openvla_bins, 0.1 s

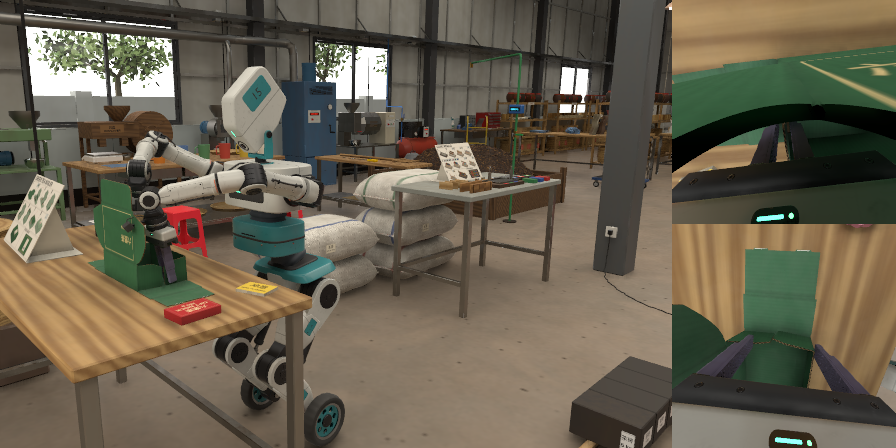R -686 70 1918, -8 99 13, 77 -2 64, 112. L -517 165 1745, 12 93 33, -72 -15 68, 20. Base. Camera 556, 0 -98 -21

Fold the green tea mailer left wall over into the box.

128 128 128 128 128 128 218 129 112 124 124 129 132 0 128 128 128
